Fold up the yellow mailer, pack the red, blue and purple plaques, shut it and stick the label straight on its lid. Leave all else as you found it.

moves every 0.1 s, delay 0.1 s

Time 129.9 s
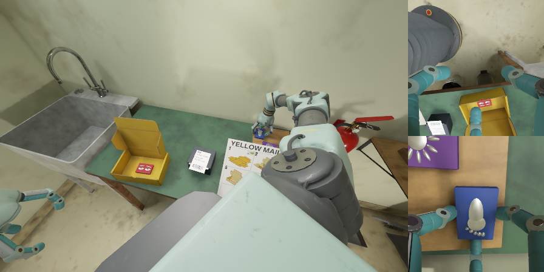C549 R589667402500600500432500573055t500463646i531519646m471516645e587574340 L402598265500600500401500489080t500548647i541476646m459476647e364553207 E458549

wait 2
R500491498
R498483498
R491472495500496500500i484485493
R479464490500491500500
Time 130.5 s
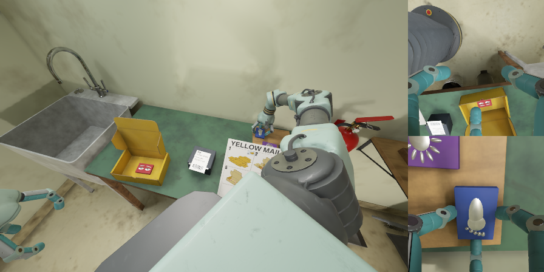C549 R589665402500600500432500573055t500463646i531519646m472516645e588573340 L402598265500600500401500489080t500548647i541476646m459476647e364553206 E458549

R463460483500483500500
R449460478500475500500
R436463473500467501500
R428467470500461501500i484485493m512491495
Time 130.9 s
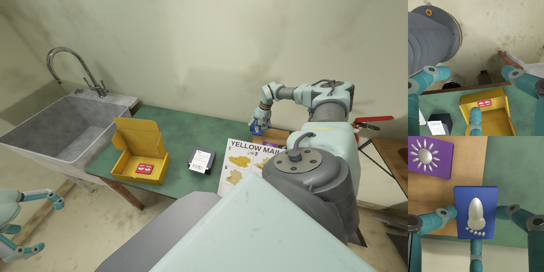C549 R577653398500600500418500558055t500463646i532519646m472516645e594563337 L402598265500600500401500489080t500548647i541476646m459476647e364553207 E458549

R421474470500459500500
R417480470500461500500
R414485472500464500500
R412489473500467500500
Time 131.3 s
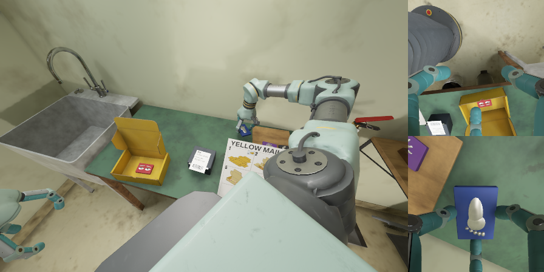C549 R551645389500600500401500517055t500463646i532518646m472516645e595561337 L402598265500600500401500489080t500548647i541476646m459476647e364553207 E458549

R412491474500469500500i484484493m512492496
R412492473500470501500e452516527
R416494465500471501500
R421495456500472501500
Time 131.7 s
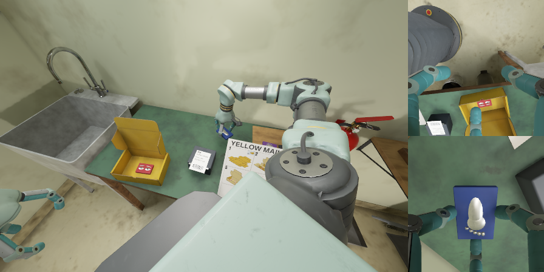C549 R523642381500600500402500482055t500462646i532518646m472516645e584566344 L402598265500600500401500489080t500548647i541476646m459476647e364553207 E458549

R427496445500473500500
R431497439500474500500
R434498435500474500500
R436498433500475500500
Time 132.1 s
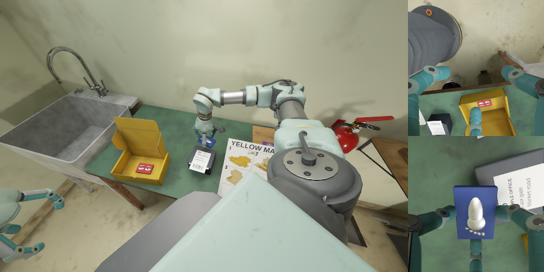C549 R498642364500600500412500453055t500462646i532518646m472516645e569570351 L402598265500600500401500489080t500548647i541476646m459476647e364552207 E458549

R440499431499477500500i484483493m510492496
R445501429499480500500e436513507
R450502428500482501500
R453503427500485501500
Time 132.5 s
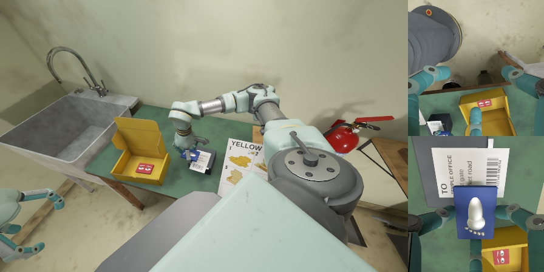C549 R479642342500600500427500432055t500462646i532517646m472516645e550575355 L402598265500600500401500489080t500548647i541476646m459476647e365553207 E458549

R451505433500488501500
R449506442500492500500
R452507457
R460506469500498500500
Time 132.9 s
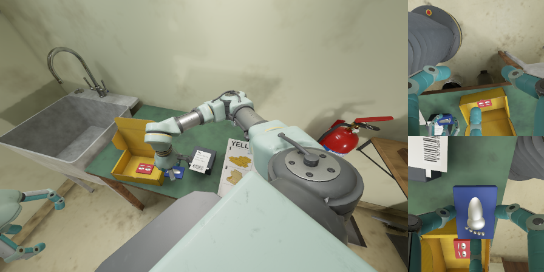C549 R462645322500600500437500423055t500462646i532517646m472516645e528581354 L402599265500600500401500489080t500548647i541476646m459476647e365553207 E458549

R474503483m509492497
R488501491
hold
hold
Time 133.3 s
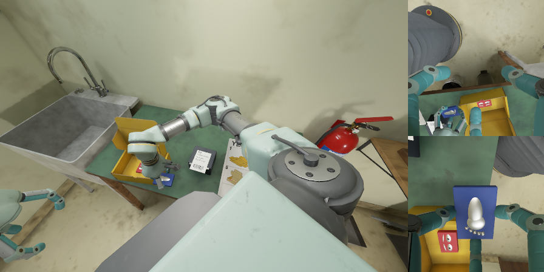C549 R454646316500600500437500422055t500462646i532517646m472515645e515583350 L403599265500600500401500489080t500548647i541476646m459476647e365553207 E458549

hold
hold
hold
hold
R502499501i484483492m508492497
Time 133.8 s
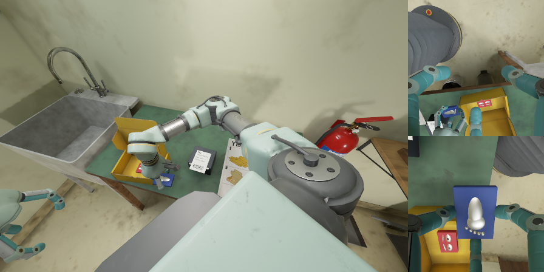C549 R453646316500600500437500422055t500462646i532517646m472515645e515584350 L403599265500600500401500489080t500548647i541476646m459476647e365553207 E458549

hold
hold
hold
hold
R491499503
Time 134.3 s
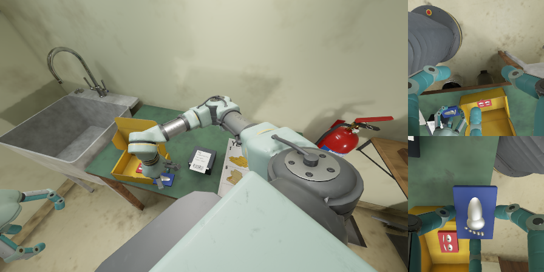C549 R454646316500600500437500422055t500462646i532517646m472515645e515584350 L403599265500600500401500489080t500548647i541476646m459476647e365553207 E458549

R479499506i485483493m507493498
R461499511
R448500515
R441500522
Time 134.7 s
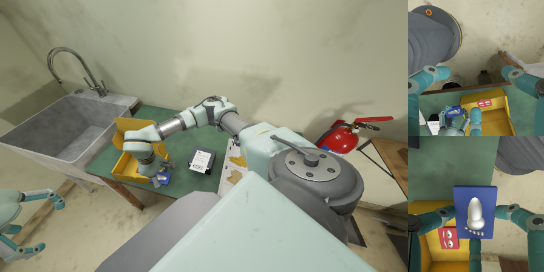C549 R448646318500600500437500422055t500462646i532517646m471515646e511583349 L402599265500600500401500489080t500548647i541476646m459476647e365553207 E458549

R441500528
R445501534
R452504538
R465510541
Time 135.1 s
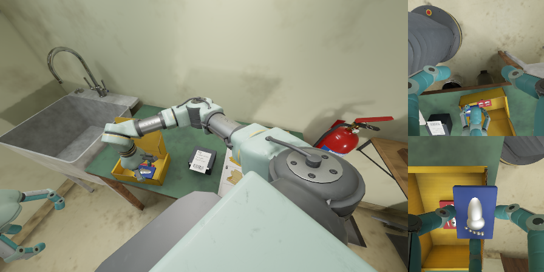C549 R429647327500600500437500422055t500462646i532517646m471515646e497581344 L403599265500600500401500489080t500548647i541476646m459476647e365553207 E458549

R480517540
R493528531
R499536520
R502537509
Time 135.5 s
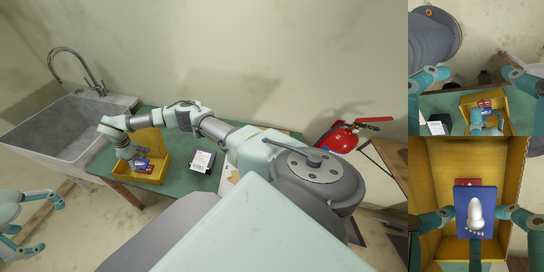C549 R420652339500600500437500422055t500462646i532517646m471515646e490582340 L403599265500600500401500489080t500548647i541476646m459476647e365553207 E458549

R502533503
R502524500
R501516499t500513497i487489495m505495498
Rt500504499i496495499m502498499
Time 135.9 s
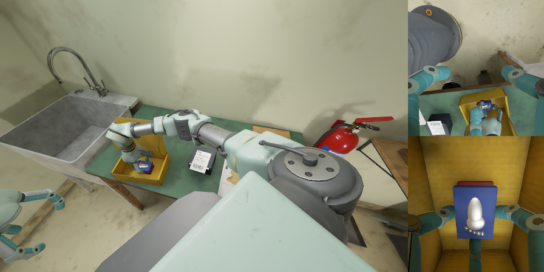C549 R420664342500600500437500422055t500462646i532517646m471515646e488588336 L403599265500600500401500489080t500548647i541476646m459476647e365553207 E458549

R502503500t500499500i501500500m499500500
Rt500498500i502501500m498501500
Rt500497500i503501500m497502500
Rt500497500i503501500m496502500
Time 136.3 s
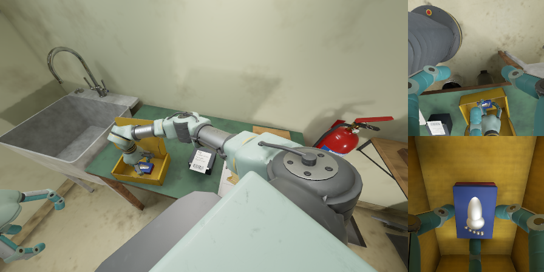C549 R420666342500600500437500422059t500459646i533519646m470515646e488589335 L403599265500600500401500489080t500548647i541476646m459476647e365553207 E458549

Rt500496500i504502500m493505500
Rt500499500
Ri502502501m496504501
hold
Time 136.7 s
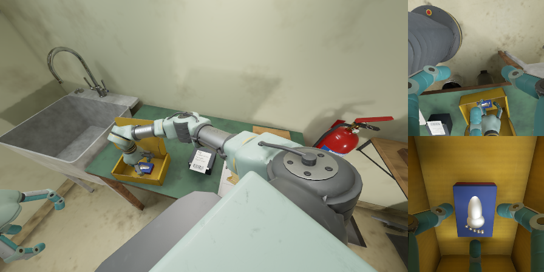C549 R420666342500600500437500422069t500456646i537520646m464519646e488589335 L403599265500600500401500489080t500548647i541476646m459476647e365553207 E458549

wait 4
R502498499
hold
hold
hold
R503489500t500499500i501501500m499501500
R503479499
R503462494
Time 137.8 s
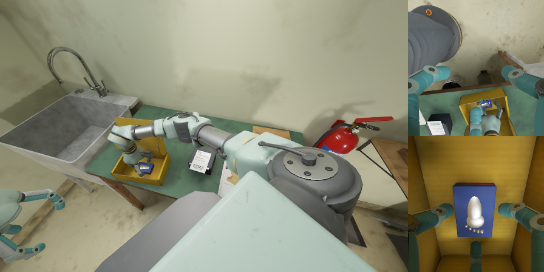C549 R420666342500600500437500422071t500456646i538522647m462522647e488589335 L403599265500600500401500489080t500548647i541476646m459476647e365553207 E458549

R504452484
R511452468
R523460454
R540474446
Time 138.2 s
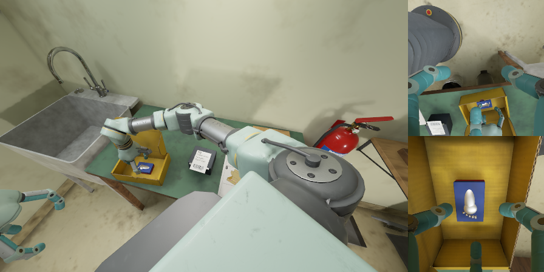C549 R421653338499600500437500422073t500455646i539522647m461522647e491582340 L403599265500600500401500489080t500548647i541476646m459476647e365553207 E458549

R554483448
R568491458
R577494470
R581495488499500499500
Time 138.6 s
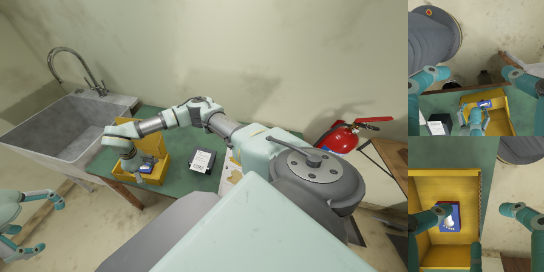C549 R435646321499600501437500422073t500455646i539522647m461522647e501581346 L403599265500600500401500489080t500548647i541476646m459476647e365553207 E458549

R581495505
R576494526
R569493543499501499500
R560493559
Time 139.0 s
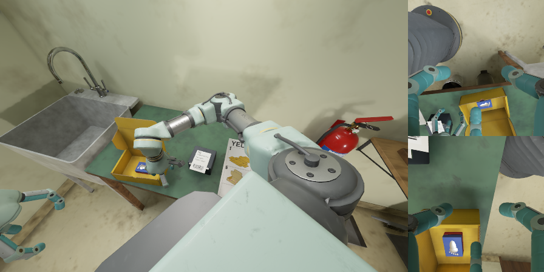C549 R460644320499600500437500422073t500455646i539522647m461522647e522581353 L403599265500600500401500489080t500548647i541476646m459476647e365553207 E458549

R554494569500502500500
R553496574500503500500
R555498573t500498500i502501500m498501500
R559500570500503500500
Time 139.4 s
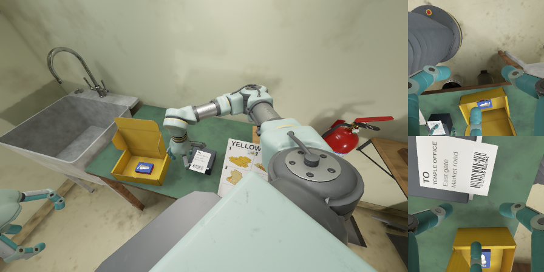C549 R479643341500600500436499423073t500455646i539522647m461522647e547575355 L402599265500600500401500489080t500548647i541476646m459476647e365553207 E458549

R562502567501503500500
R565503565501503500500
R566504563501503500500
R568505557501503500500
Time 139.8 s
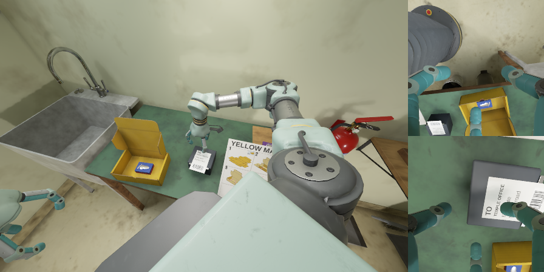C549 R499644363500600499433499425077t500454646i540523647m460523647e567570352 L402599265500600500401500489080t500548647i541476646m459476647e364553207 E458549

R571507548501503500500
R576509535501503499500
R580511524501503500500
R583512517500503500500
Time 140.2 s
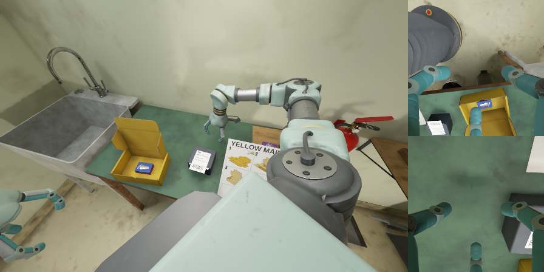C549 R522646380500600500431499428077t500454646i540523647m460523647e580567346 L402599265500600500401500489080t500548647i541476646m459476647e364553207 E458549

R583513513500503500500
R580512508500503499500
R575510503501503499500
R569508495
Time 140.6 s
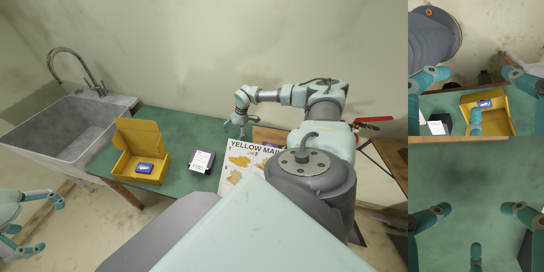C549 R548651385500600499429499430077t500454646i540523647m460523647e592563339 L402598265500600500401500489080t500548647i541476646m459476647e364553207 E458549

R564505488501502500500
R561504484
R559503482500502500500
R559504482
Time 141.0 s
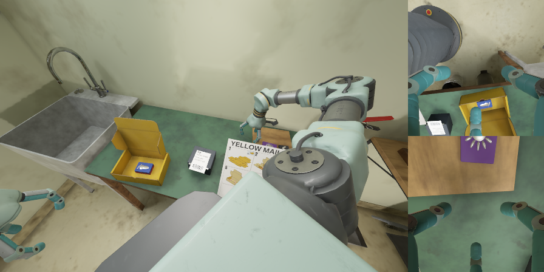C549 R570654383500600500427500432077t500454646i540523647m460523647e601557332 L402598265500600500401500489080t500548647i541476646m459476647e364553207 E458549

R557503482500502500500e517487483
R550503484e514491486
R539502487
R524500492
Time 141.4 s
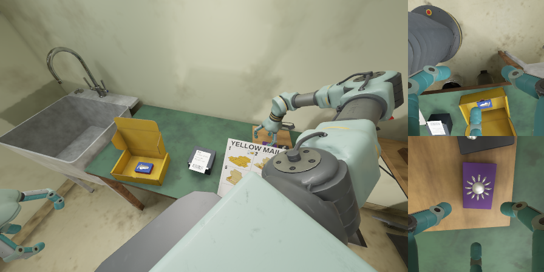C549 R588655378500600500426500433077t500454646i540523647m460523647e607551326 L402598265500600500401500489080t500548647i541476646m459476647e364553207 E458549

hold
hold
hold
hold
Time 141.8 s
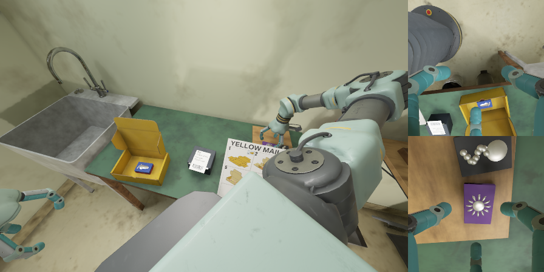C549 R594656376500600500426500433077t500454646i540523647m460523647e608551324 L402598265500600500401500489080t500548647i541476646m459476647e364553207 E458549

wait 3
R499498498
hold
hold
R499499498
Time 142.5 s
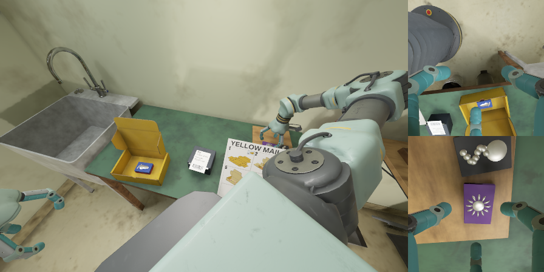C549 R594656376500600500426500433077t500454646i540523647m460523647e608550324 L402598265500600500401500489080t500548647i541476646m459476647e364553207 E458549

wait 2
R500498498
R499502498500501500500
R498509499500503500500
R497518499
R497524499500503500500
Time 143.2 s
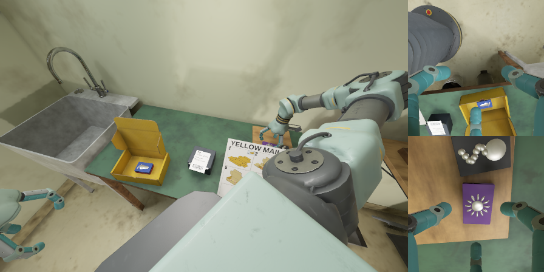C549 R594657375500600500425500434077t500454646i540523647m460523647e608551324 L402598265500600500401500489080t500548647i541476646m459476647e364553207 E458549

R498525499
R499521499
R500515499
hold
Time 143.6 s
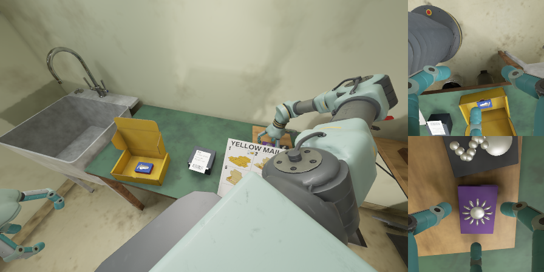C549 R593665375500600499423499436077t500454646i540523647m460523647e605555328 L402598265500600500401500489080t500548647i541476646m459476647e364553207 E458549

hold
hold
Rt500508500i493496500m507496500
Rt500512500i490494500m510494500
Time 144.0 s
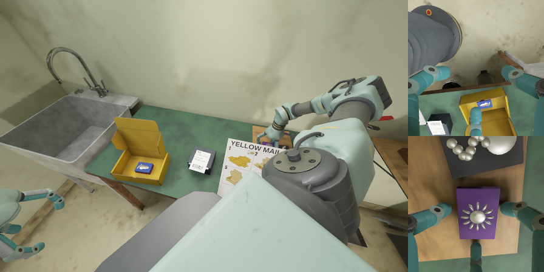C549 R593667376500600500423499436077t500454646i540523647m459523647e604556329 L402598265500600500401500489080t500548647i541476646m459476647e364553207 E458549

Rt500512500i489494500m511494500
Rt500502500i496498499m504498499
Rt500506498i489493497m509495497
Rt500513496i482488493m515491494
Rt500516495i479487492m518490493
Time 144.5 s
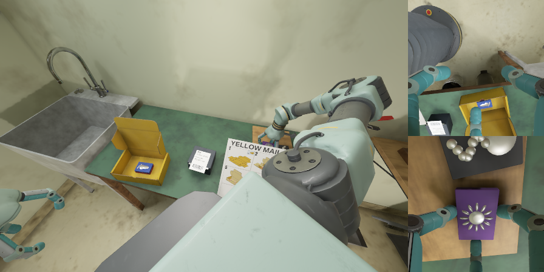C549 R593667376500600499423499436059t500463646i533520647m469518646e604556329 L402598265500600500401500489080t500548647i541476646m459476647e364553207 E458549

Rm516491495
Ri482487493
Ri483485494m513493496
hold
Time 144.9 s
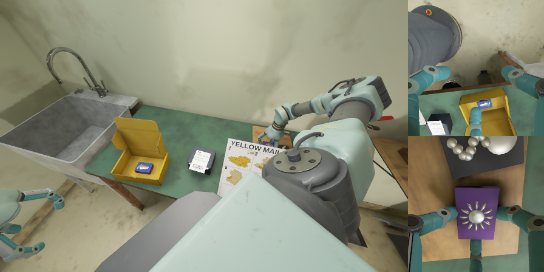C549 R593667376500600500423500436054t500464646i531520646m472516645e604556329 L402598265500600500401500489080t500548647i541476646m459476647e364553207 E458549

hold
R500491499
R498484499i484484493
R490473502
R479467504
